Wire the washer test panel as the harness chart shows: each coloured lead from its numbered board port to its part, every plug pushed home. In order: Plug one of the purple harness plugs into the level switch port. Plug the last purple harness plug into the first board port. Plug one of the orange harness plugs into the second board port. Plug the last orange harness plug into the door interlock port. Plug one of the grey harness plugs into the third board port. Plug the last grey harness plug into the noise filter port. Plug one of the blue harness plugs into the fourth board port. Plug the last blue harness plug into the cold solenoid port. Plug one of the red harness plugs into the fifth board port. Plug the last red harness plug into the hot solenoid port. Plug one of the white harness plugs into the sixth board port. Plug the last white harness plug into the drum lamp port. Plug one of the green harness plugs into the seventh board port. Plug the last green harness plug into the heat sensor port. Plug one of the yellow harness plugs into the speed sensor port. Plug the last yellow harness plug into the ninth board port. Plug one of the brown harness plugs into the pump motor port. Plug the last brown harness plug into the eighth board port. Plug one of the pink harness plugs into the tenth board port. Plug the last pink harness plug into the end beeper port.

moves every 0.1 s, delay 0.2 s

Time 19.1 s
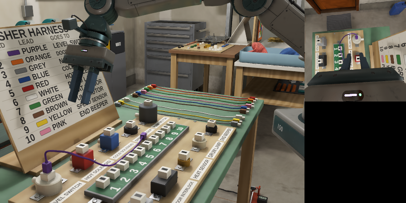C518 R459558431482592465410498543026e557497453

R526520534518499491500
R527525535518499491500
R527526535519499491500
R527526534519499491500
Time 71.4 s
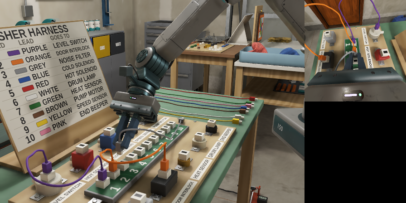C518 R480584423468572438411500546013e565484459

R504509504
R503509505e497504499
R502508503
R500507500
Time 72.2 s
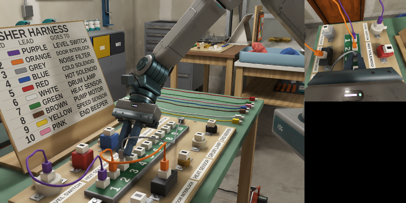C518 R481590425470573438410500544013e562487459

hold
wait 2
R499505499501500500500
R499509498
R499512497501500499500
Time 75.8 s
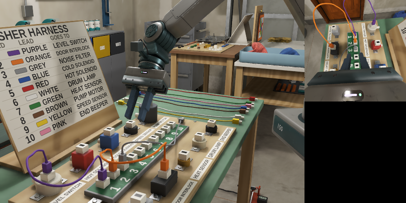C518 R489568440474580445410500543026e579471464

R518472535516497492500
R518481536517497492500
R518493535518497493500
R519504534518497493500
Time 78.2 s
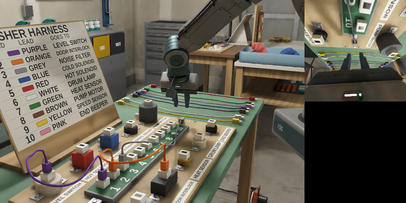C518 R523586507513584553403500524026e575483441

R502523508507505498500
R502523507506504498500
R501521504504502499500
R500516501
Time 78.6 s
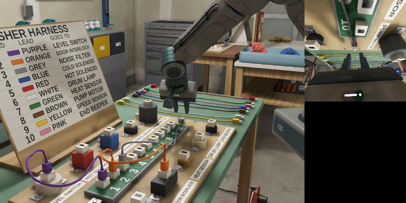C518 R524594510520578559405501530026e568494436

R500512500
R500507500
hold
R500501500
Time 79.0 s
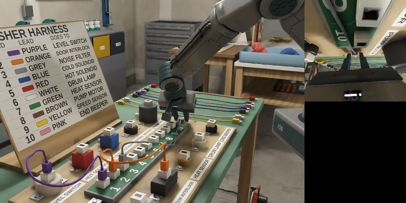C518 R524600510520576561405500531026e565498434

hold
R500501500500500500474
hold
hold
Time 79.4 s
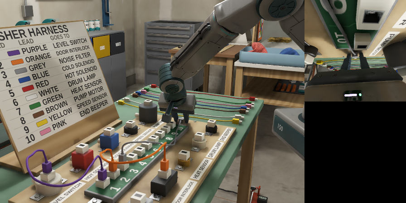C518 R524600510520576561405500531015e565498434

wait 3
R501499500
R501496500
R500490500
R500485499
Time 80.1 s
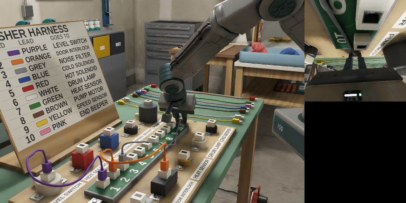C518 R524600510520576561405500531015e566498434

R499481497498501501500
R498479494497502503500
R496479489495503506500
R495481483494503508500
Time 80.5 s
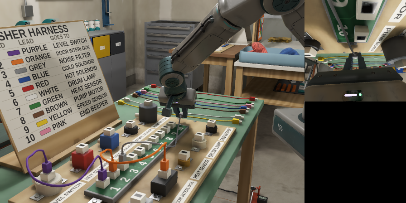C518 R523593509520578560405500532015e569492436

R494483478492504509500
R492487475490505511500
R491489472488506513500
R491490471487507514500
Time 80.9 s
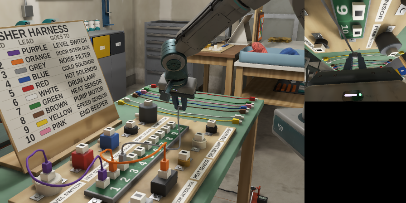C518 R521586501513585550408492537015e577483439

R491490470487507514500
R490490470488506514500
R490489469488506514500
R490489470487507514500
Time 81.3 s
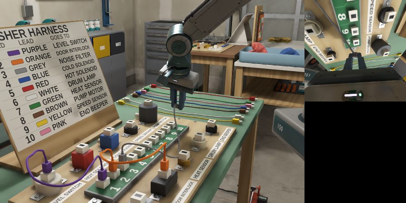C518 R517581489499594533414482548015e586474444

R490489470487506514500
R490489471488506514500
R490488470488507515500
R490488470487507514500
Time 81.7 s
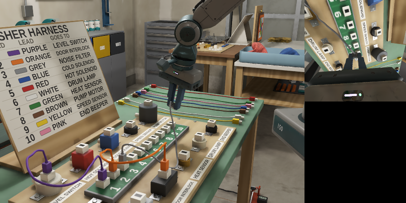C518 R513577476481597517424475560015e594467449

R490487471487506514500
R489487472488506514500
R490487471488506514500
R490487470488506514500
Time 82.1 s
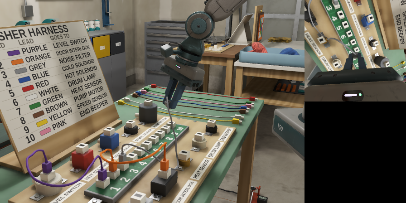C518 R509572463462593502436472572015e601463454

R490486471487506515500
R490487473488506514500
R493489479491505511500
R495492485493504507500
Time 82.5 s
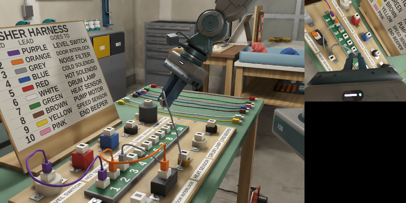C518 R505566451443582490449474582015e604460462

R496493488494503506500
R496494489495502506500
R495492486494502507500
R494489478491504510500
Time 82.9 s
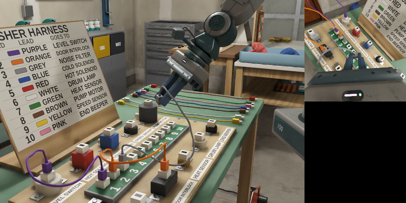C518 R502563445434574486456478587015e602459472

R492486473489506513500
R491485470488506514500
R491484470487505514500e484506504
R491485472487506515500e481508502
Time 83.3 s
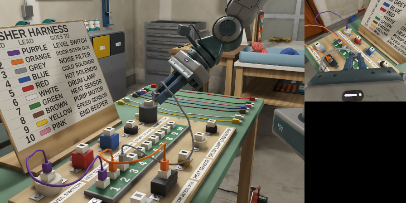C518 R499558436422560482466483592015e598460476

R491485473487507515500
R492487472489507513500
R492490472490507511500
R493495474492509507500
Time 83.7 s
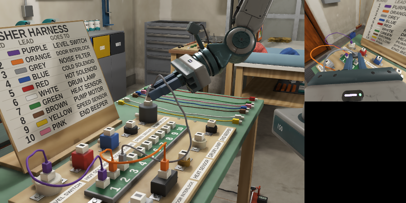C518 R496552423410540480477496597015e590464475

R493500474493510502500
R495506473495511498500
R496511474497513494500
R497516474499514490500e486514472
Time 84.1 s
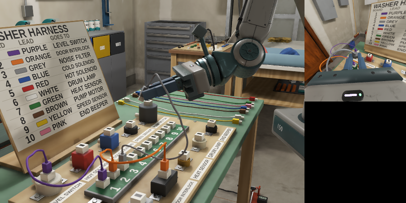C518 R493550412406531489490506599015e582469467

R498518473499514487500e487516471
R499519472499514486500
R499519473500514486500
R499520473500514486500
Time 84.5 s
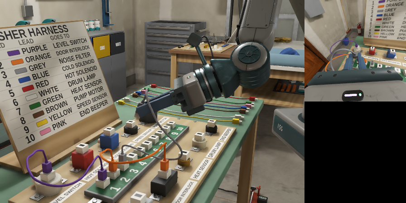C518 R491557401411545507511508599015e575476455

R500520474499513487500
R500521476499512488500
R500521479499510490500
R500522484499508492500
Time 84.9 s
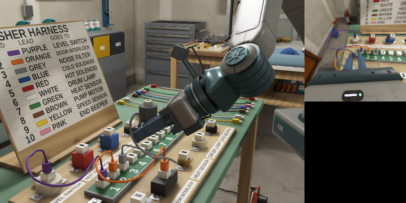C518 R491565389424561523532504595015e567488444

R500521489500506495500
R500518494500504497500
R500514497
R500509499
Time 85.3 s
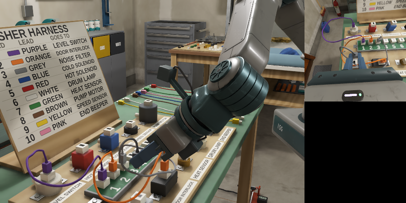C518 R491575383434569531543500590015e563498437

R500506500500500500500
hold
hold
hold
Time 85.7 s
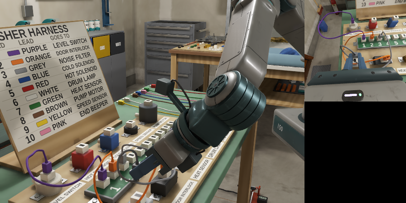C518 R491578383435569532544500590015e563500436

hold
R501505498500501499500
R502511497
R502514496
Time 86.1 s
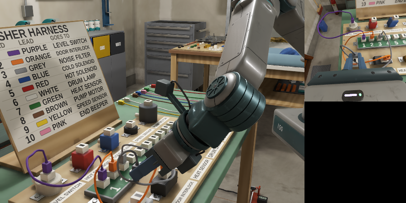C518 R491579383436570532544500590015e562500436

R501513497
R500510498
R499507500
R499506501
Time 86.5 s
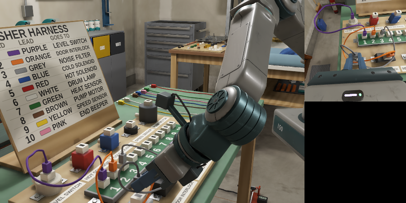C518 R492584381436570532545500589015e562504434

R500506501
R500505500
R500503500499500499500
hold
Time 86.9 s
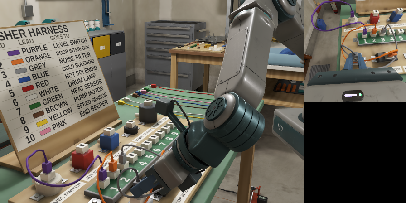C518 R491586381436569532545500589015e561505433

hold
R499504500
R499505500
R499505500
hold
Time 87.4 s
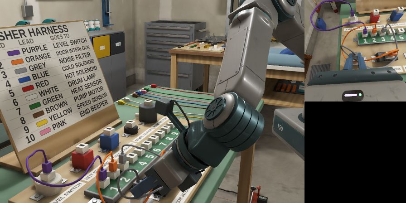C518 R491586381436570532545500589015e561505434

hold
R500503500
R500500500
hold
R500500500500500500517
hold
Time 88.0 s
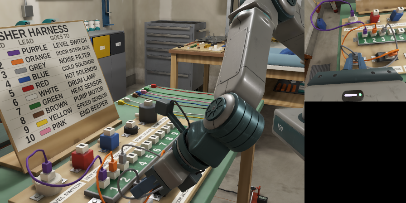C518 R491586381436570532545500589015e561504434

hold
hold
hold
R501498500500500499500
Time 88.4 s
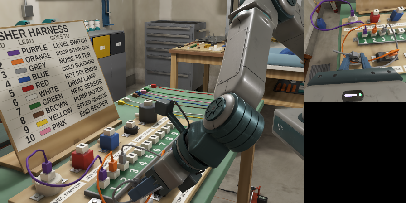C518 R491586381436570532545500589032e561505434

R501496499499500498500
R501495499
R501496500499500499500
R501498500
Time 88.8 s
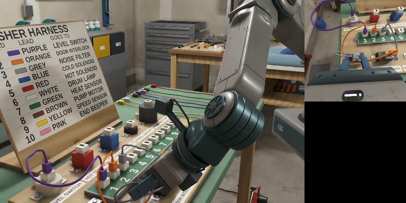C518 R492585381437572531545500589032e561504434

hold
hold
R500500500500500500496
hold
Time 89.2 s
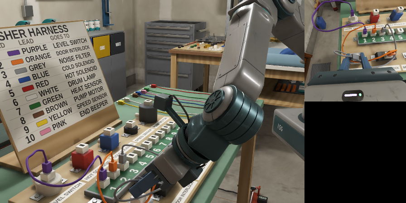C518 R492585381438572531545500589032e561503435

R500500500500500500496
hold
R500500500500500500496
hold
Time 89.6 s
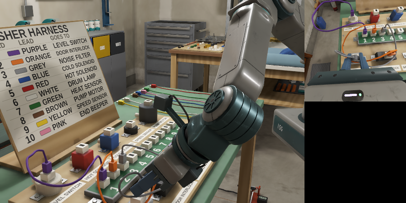C518 R492585381438572531545500589024e561503435

R500500500500500500496
R500499501500500500490
R501496501500500500492
R501492502500500500492
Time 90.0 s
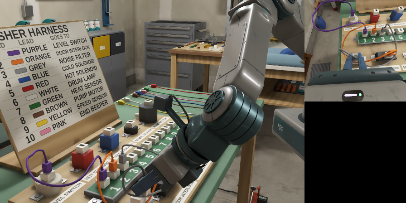C518 R492585381438572531545500589016e561503435

R502487504500500500492
R502484505
R503485505
R502490503
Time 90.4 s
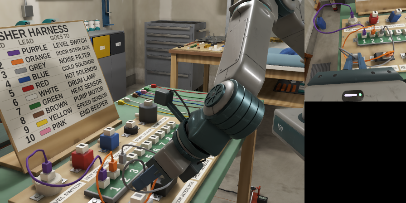C518 R492582382438572531545500589015e562501436

R500495502
hold
hold
hold
